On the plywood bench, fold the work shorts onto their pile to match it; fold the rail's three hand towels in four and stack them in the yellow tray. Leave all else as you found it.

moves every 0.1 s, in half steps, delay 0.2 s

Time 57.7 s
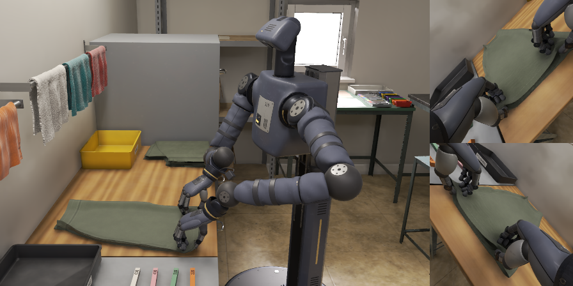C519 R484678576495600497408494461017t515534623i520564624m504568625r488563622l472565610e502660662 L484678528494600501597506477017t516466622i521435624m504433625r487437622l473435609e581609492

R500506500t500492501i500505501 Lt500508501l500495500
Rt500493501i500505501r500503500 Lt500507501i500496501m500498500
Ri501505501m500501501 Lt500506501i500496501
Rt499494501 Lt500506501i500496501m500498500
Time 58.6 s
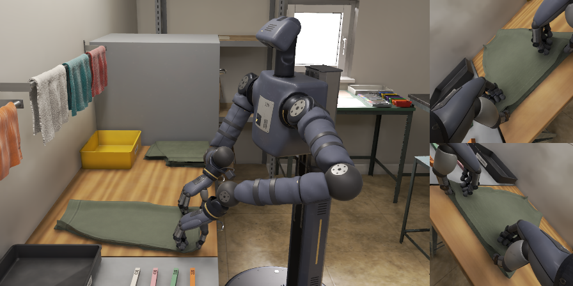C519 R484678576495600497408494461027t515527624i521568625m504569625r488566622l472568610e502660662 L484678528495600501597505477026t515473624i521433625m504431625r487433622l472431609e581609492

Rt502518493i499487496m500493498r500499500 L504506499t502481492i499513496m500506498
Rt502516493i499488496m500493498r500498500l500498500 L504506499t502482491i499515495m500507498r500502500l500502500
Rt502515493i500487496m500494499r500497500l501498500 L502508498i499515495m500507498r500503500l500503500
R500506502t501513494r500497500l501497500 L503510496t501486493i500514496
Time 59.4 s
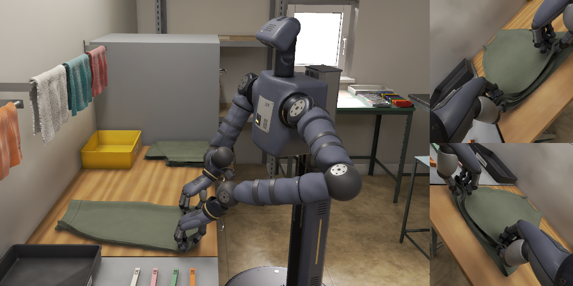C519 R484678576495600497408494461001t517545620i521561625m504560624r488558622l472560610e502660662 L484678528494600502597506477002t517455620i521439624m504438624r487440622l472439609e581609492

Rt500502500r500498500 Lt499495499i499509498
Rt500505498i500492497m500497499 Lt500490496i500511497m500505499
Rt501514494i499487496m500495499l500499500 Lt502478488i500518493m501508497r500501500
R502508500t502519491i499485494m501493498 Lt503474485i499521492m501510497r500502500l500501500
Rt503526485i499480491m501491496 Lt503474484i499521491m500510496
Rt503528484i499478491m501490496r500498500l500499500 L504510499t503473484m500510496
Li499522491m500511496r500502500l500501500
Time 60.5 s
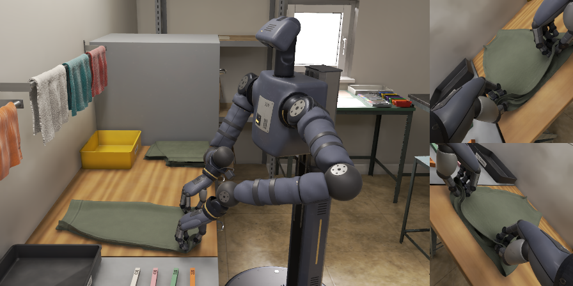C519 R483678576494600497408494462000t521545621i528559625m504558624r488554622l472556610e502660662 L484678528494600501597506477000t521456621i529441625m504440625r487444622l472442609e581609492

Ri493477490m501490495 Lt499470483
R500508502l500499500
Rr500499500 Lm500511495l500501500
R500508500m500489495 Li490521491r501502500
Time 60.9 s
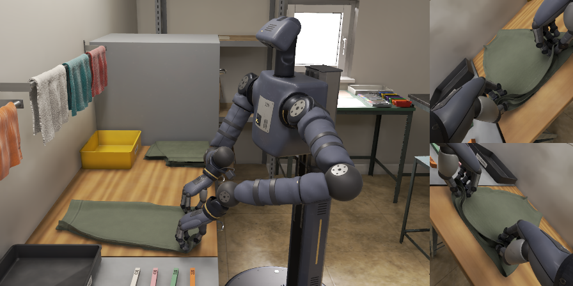C519 R484678576495600497408494462000t519546621i524560626m504557625r488553622l472555610e502660662 L484678528494600501597506477000t522456621i530441625m504441625r487445622l472444609e581609492

Lt499470482
Lm501511495
Rt502530482 Li497525490
Lt503471483
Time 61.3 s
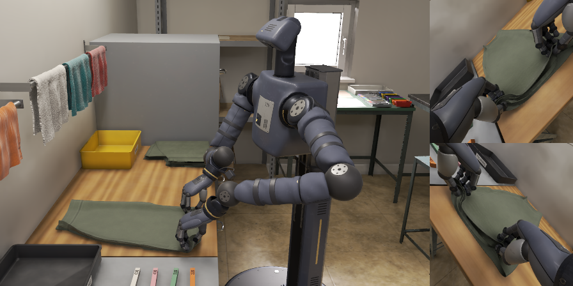C519 R484678576495600497408494462000t519546621i525559626m504556624r488553622l472554610e502660662 L484678529494600502597506477000t517454621i521439626m503442624r488447622l472445609e581609492

Rr500499499
Ri494476489l501499500 L502512498t502470482l501501500
Lm501511496
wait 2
Ri493476490 Lt501469482r500501500
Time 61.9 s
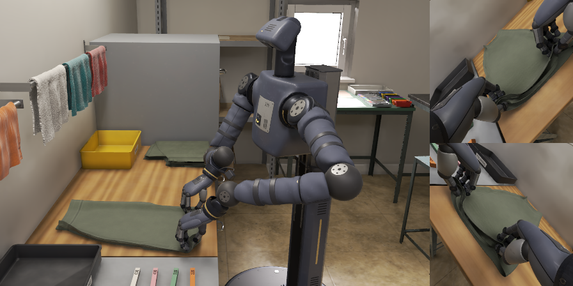C519 R484678576495600497408494462000t520546621i526559626m504555624r488552621l473553610e502660662 L484678528494600501597506477000t519455621i525440626m504442625r488447622l473446609e581609492

hold
R500500498 L502504498500500498500
R498490500502500500500t501531481r500499500 L500494498500500500500i495525489m500511495l500501500
R494476499502500502500i494475489m501490495 L496480497500500502500t501468481
R492464499499500504500l500499500 L494466499r500501499
R490458499499500504500 L490458499501500504500i498527488m501511495
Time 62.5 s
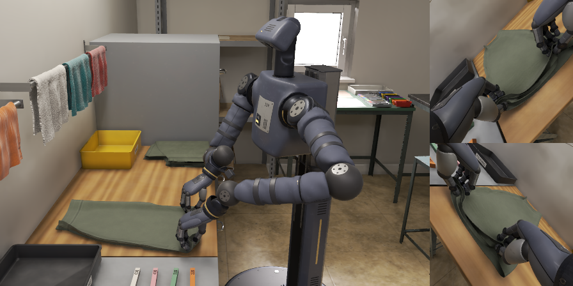C519 R483675576494600498408494462000t519546621i524560626m503555624r488551621l473553610e501659661 L484676528494600502597506477000t518455622i521439626m503443625r488448622l473446609e582608492

R488458500499500504500i498473488 L488458498
R484458500 L484458498499498504500l500501500
R484460502500500502500e469478492 L482458499i497528488r500501500
R482460501497500504500e456468496 L482460499502498502500
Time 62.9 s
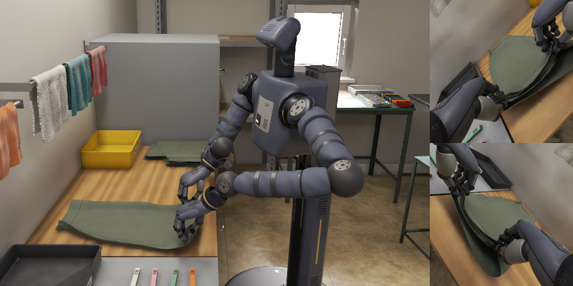C519 R481667575492600497408491462000t518547621i521561627m503555624r488551621l473552610e499657659 L482668528492600502597509478000t519454622i522439627m503445625r488449621l473446609e582606491

R478460501e462470497 L478460501501498504500
R478462501500500502500 L478462499499498504500t502468481
R478464501499500504500 L476464499499498504500
R476468501 L474468498502496502500
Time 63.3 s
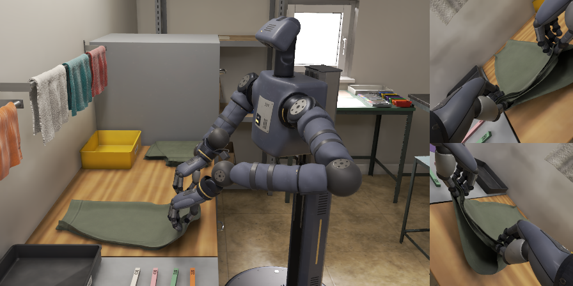C519 R476658576489599496408489462000t518547621i522561627m503555624r488551621l473552610e491651657 L476658528489599502597511479000t519454622i522439627m503445625r488449621l473447609e579606491

R474472500 L474470500502496502500
R469474502 L472472500500496502500
R469474502 L470474500500496502500
R467474501 L468476499500496502500
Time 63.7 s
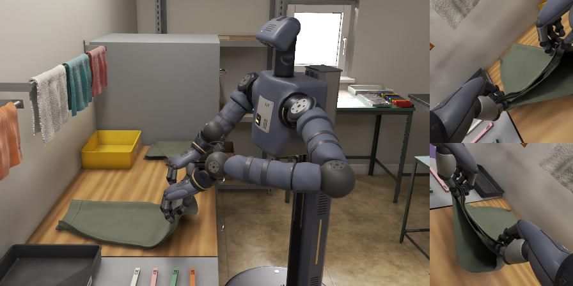C519 R470652576488599496408487462000t518547621i522561627m503555624r488551621l473552610e488648656 L471652527487599503597513482000t519454622i522438627m503445625r488449621l473447609e575607491

R466476499 L466476499500496502500
R462476499 L464478499500496502500
R462478501 L462478499499496504500
R459480502 L460480498
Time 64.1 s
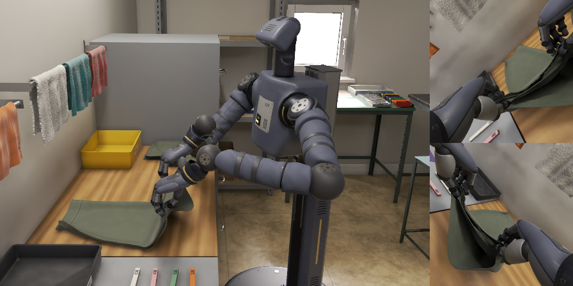C519 R463646575488599496408487462000t518547621i522561627m503555624r488551621l473552610e484644655 L463647527486599502598514485000t519454622i523438627m503445625r488449621l473447609e568609492

R457482502 L458482498500496502500
R464488501e483484506 L464486499
R474492500 L474490500500498502500
R488496500 L486494500
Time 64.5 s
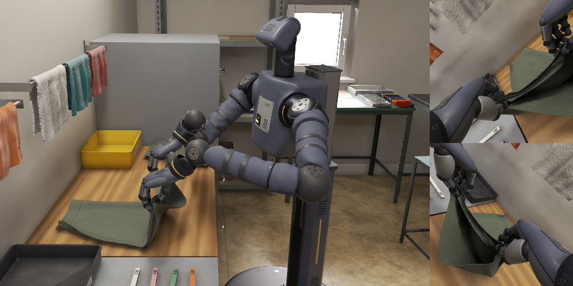C519 R454643576488599496408487462000t518547621i522561627m503555624r488551621l473552610e481641655 L455643527484599502598516487000t519454622i523438627m503445625r488449621l473447609e560611494

hold
R500498500
hold
hold
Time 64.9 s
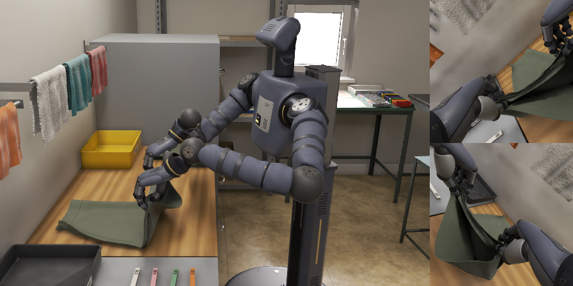C519 R452642575488599496408487462000t518547621i522561627m503555624r488551621l473552610e480640656 L453643527484599502598517487000t519454622i523438627m503445625r488449621l473447609e558612494

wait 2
R492494501e491492505 L492494501
R479488503e481480509 L480488501500498502500
R465484503500500502500e472470514 L465482501
R455482504e467464520 L458480500500498502500
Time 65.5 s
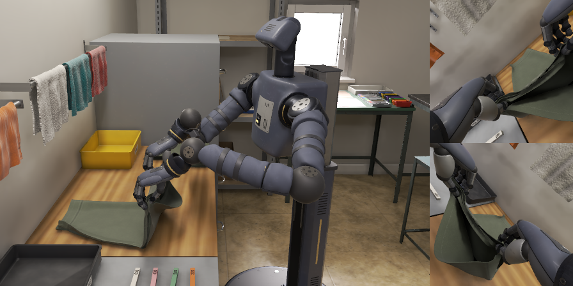C519 R451641575488599496408487462000t518547621i522561627m503555624r488551621l473552610e478638656 L452642527483599502598517487000t519454622i523438627m503445625r488449621l473447609e557612495

R453484503498500500500e467460520 L453482502501498504500
R453486503498500500500e476468515 L453486502
R453490503 L453490502499498504500
R453494503 L453494502499498504500
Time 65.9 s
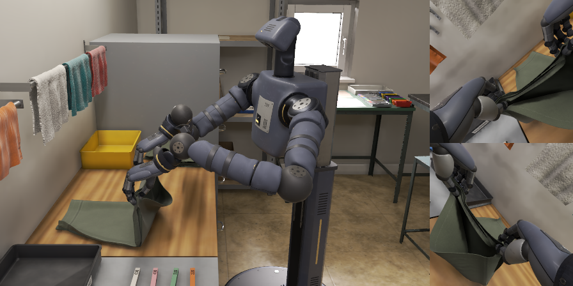C519 R442638576487599495408486462000t518547621i522561627m503555624r488551621l473552610e472631660 L443638527481598503598519489000t519454622i523438627m503445625r488450621l473447609e548613497

R453498503498500502500 L454498500499498504500
R453502502 L456502500499498504500
R453508502500500502500 L456508500499498504500
R453514502499498504500 L454514500499498504500
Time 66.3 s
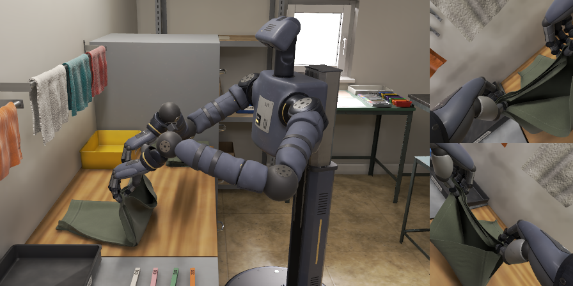C519 R432637576487599494409486462000t518547621i522561627m503555624r488551621l473552610e471628661 L433637527479598502597521490000t519454622i523438627m503445625r488450621l473447609e540614501

R453518502 L454518500499498504500
R453522503 L453522502499498504500e467502520
R455524502498500502500 L456524500499496504500
R457526502 L458524500499496504500
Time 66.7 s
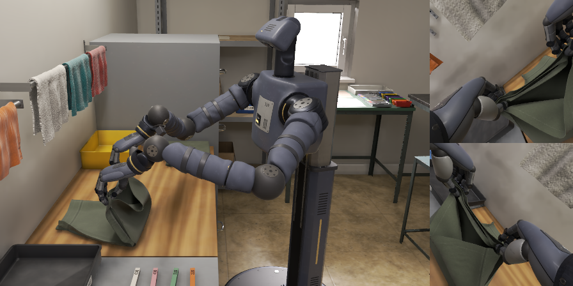C519 R423640576485599494409484461000t518547621i522561627m503555624r488551621l473552610e470628661 L424640528477597502597523491000t519454622i523438627m503446624r488450621l473447609e534615505

R459526502499498504500 L460524500501498504500
R462528501499498504500 L462526501501498504500
R464532501499498504500 L464530499499498504500
R465534501497500504500e499500504 L466534499499498506500i497529487
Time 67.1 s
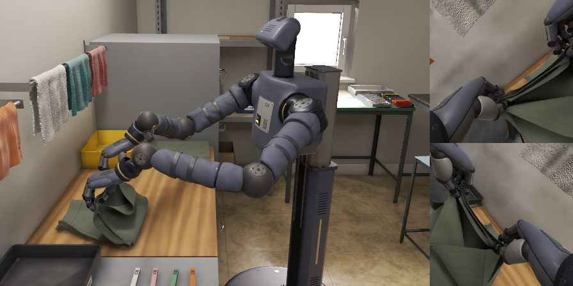C519 R413645576484598493410482460000t518547621i522561627m503555624r488551621l473552610e470628662 L413646528474597502596526493000t519454622i523438627m503446624r488450621l473447609e526617511

R465536501497500504500 L468536499499498506500
R467538501499498504500 L470536500499498506500
R469540502499498504500 L470538500499498506500
R471542502499500506500 L470540500499498506500
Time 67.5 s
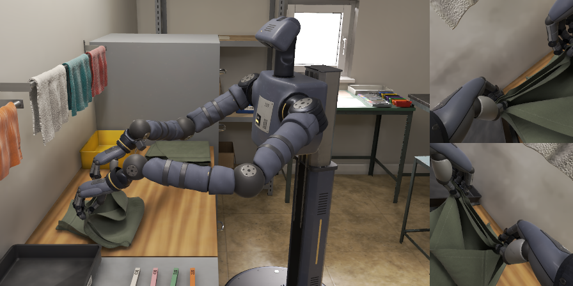C519 R405653576482598491410480460000t518547621i522561627m503555624r488551621l473552610e470628662 L406653528471596502596529494000t519453622i521438627m503447624r488450621l473447609e521619516

R473544502497500506500 L474542500499500506500
R476544501 L476542499501500506500
R478544501499500504500 L478542499501498506500
R480544499499500506500 L480540497499498506500
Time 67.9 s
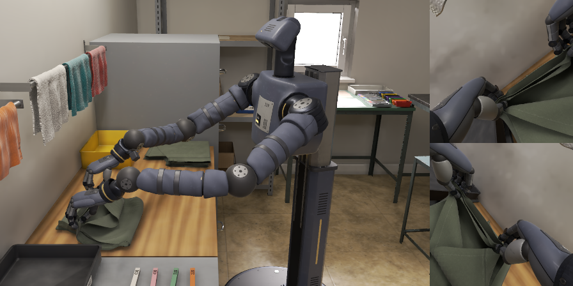C519 R399661577479597490411477460000t518547621i522561627m503555624r488551621l473552610e471630660 L400662528467594502594533494000t519453622i521438627m503447624r488450621l473447609e517622523

R486538500 L484534498499500506500
R490528501 L488524498499500506500
R496516501500500502500 L494514499
hold
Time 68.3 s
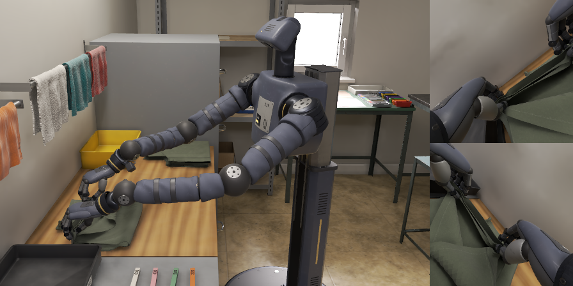C519 R394669576477597489412475460000t518547621i522561627m503555624r488551621l473552610e473631658 L395670528463593502593537495000t519453622i521438627m503447624r488450621l473447609e514624528

hold
hold
hold
hold
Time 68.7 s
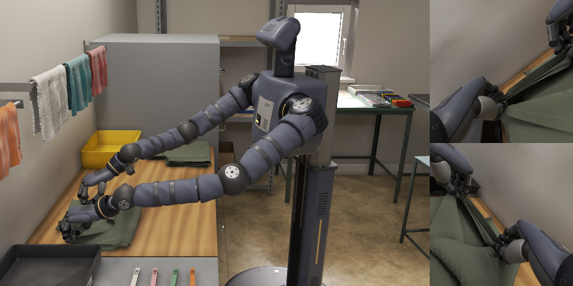C519 R394671576476597489412474460000t518547621i522561627m503555624r488551621l473552610e473631658 L395671528462593502592538495000t519453622i521438627m503447624r488450621l473447609e514625529

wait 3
Rt502528484i497474489m501491496 L500500500502500500500t501472483i499528488
R502500500498500502500t500514493i498483493m501496498r500503501l499504500 L500500500502500502500t499485493i499519493m501502499r499497501l499497500
R502502500497500504500t497496501i498493497m501501500r500507500l499508500 L500500500501498504500t497504501i500508497m501496501r499493501l500494500
R502502500497498506500t496488503i497498499m501505501r500508500l500506500 L502500500499498506500t496512503i501503499m501494502r500491500
R502502500497498506500t496483503i498501499m500508501r500509500l500506500 L502502500499498506500t496517503i501500499m500492501r500491500l500492500
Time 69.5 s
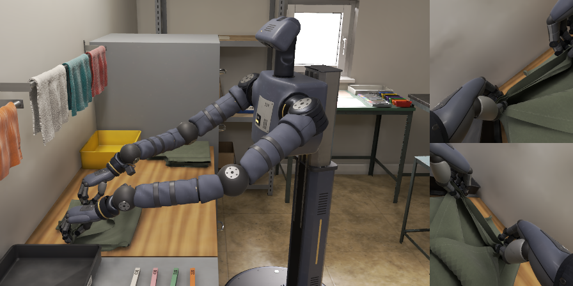C519 R394671577475596488412472460000t519546621i522561626m504555624r488554622l472556609e473632659 L395671528461592502592539495000t519454622i520438627m504445625r487447622l472445609e514625529

R502504500497500508500t496485502i499502499m500507501r500505500l501505500 L500504502501498506500t496513501i501500499m500495500r500496500
R500504500495500509500t498490501i500506500m500506500r500506500l500507500 L497506504501498508500t498510500i500495499m500494500r500494500l500492500
R498504502494500511500t500497500i500504500m500503500 L498506502501498510500t500502500i500497500m500498500r500497500l500496500
R493504505494500511500t500497500i500506500m500504500r500506500l500506500 L496506501500498512500t501503500i500493500m500495500r500494500l500494500
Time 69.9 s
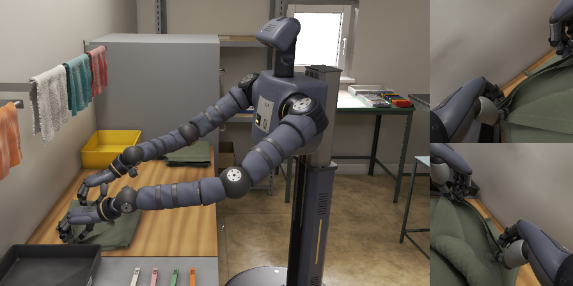C519 R394672576471595486414468460017t515530624i520561625m504563625r488562621l473562610e474634660 L395672528457590502590543497016t515470625i521440625m504438625r487439622l472437609e515627528

R491504505494500511500 L490504501500498512500
R477500507495500509500t500498500 L479504503500498512500i500497500
R464500509497500508500 L469502504500496512500t500502500
R458500508497500508500t500499500 L464498499501496510500t500502500
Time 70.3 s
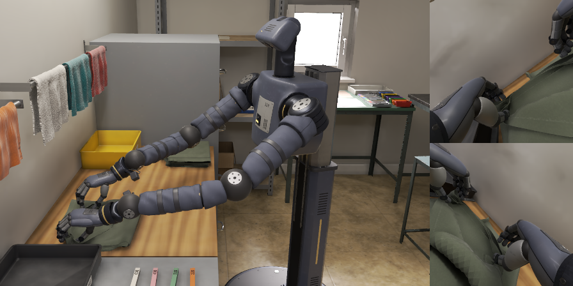C519 R391672577462591482417458462025t515527624i521567625m504567625r488568621l473569610e475637662 L392673528449586501586552498025t515472624i521433625m504433625r487433622l472431609e515629531

R462500509497500508500 L467492493499496510500t500501500
R470496510497500506500 L476496501499498510500
R489484509 L491490505
R503472506500500500500 L503474505498504500500
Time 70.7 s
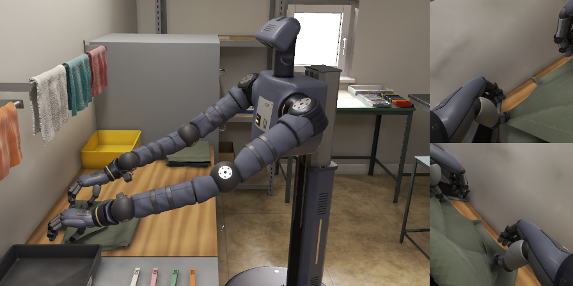C519 R383672579458589480420454463026t515526624i521568625m504567625r488568621l473569610e474634660 L385672527442582500582558501026t515474624i521433625m504433625r487432622l472430609e507626542

R513466508502500498500e488492525 L512460498498506498500e524482433
R517460506503500496500 L516458500501506496500e524470429
R517458506 L520458503501506494500e524476441
R521462509501502492500 L520460503501506492500
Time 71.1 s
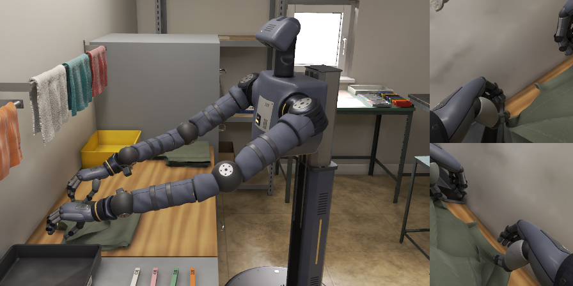C519 R385665581459589481419455462026t515526624i521568625m504567625r488568621l473569610e472633665 L387665528443582501582557498027t515474624i521433625m504433625r487432622l472430609e511623532

R524466514503504490500 L522464499501508490500
R528468514506502489500 L527468498499510490500
R530470514506502489500 L529468496499510490500
R532472519506504489500 L533470495498510488500
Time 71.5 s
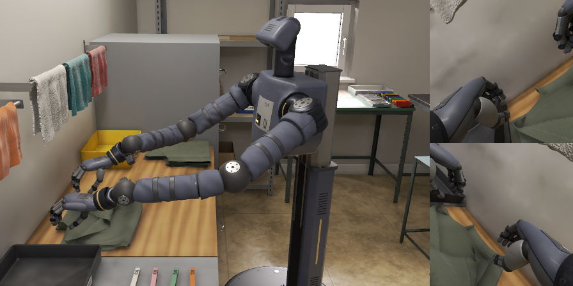C519 R390658583464592484416461463026t515526624i521568625m504567625r488568621l473569610e471632669 L392658528449586504585551493027t515474624i521433625m504433625r487432622l472430609e516620523

R536474519506504489500 L535472493498512488500
R539476522504504488500 L538474491500512488500
R543478524504504488500 L540476491500510488500
R547484527506502489500 L544482490498510488500
